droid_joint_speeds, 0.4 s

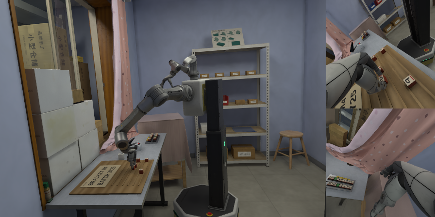R joints 87 90 -41 133 -85 93 -114, 407 -239 484, 0 0 -100, 100 0 0, 104, tips 9 -10 133, 25 112 135, 7 113 135, -11 113 131. L joints -8 97 -34 91 146 -54 -113, 303 613 41, 0 0 -100, -24 97 0, 7, tips 16 -34 134, 16 -68 135, 7 -47 74, -11 -44 66. Torso joints 731. Base. Camera -474 1725 598, 43 -89 -14, -90 -42 -7

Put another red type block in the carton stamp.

[0.00, 0.00, 0.00, 0.00, 0.00, 0.00, 0.00, 0.00, 0.000, 0.000, 0.000, 0.000, 0.000, 0.000, 0.000, 0.000, 0.000, 0.000, 0.000, 0.000, -0.07, 0.25, 0.08, 0.21, 0.17, 0.00, -0.02, 1.00, -0.002, 0.001, -0.001, 0.000, 0.000, 0.000, 0.000, -0.001, -0.011, 0.000, -0.005, -0.012, 0.000, 0.000, 0.000, 0.000]
